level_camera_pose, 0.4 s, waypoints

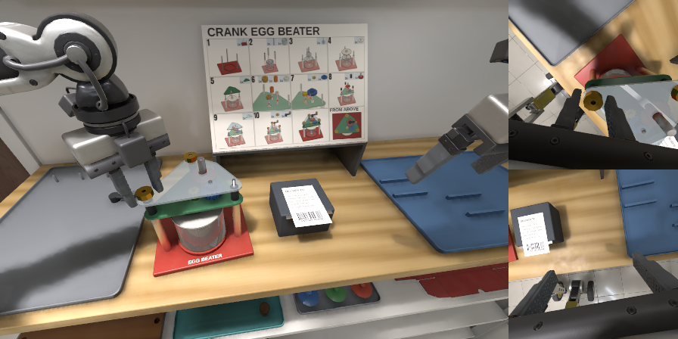R 293 193 255, -7 94 34, 98 0 20, 110. L -182 243 262, 0 100 1, 66 -1 75, 35. Base. Camera 420, 0 60 80, 100 0 0
R573548314493594534598500520110 L454561315500600501566499575035 B500500500

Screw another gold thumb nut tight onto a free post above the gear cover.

R573548314493594533598500520110 L454561315500600501495499600035
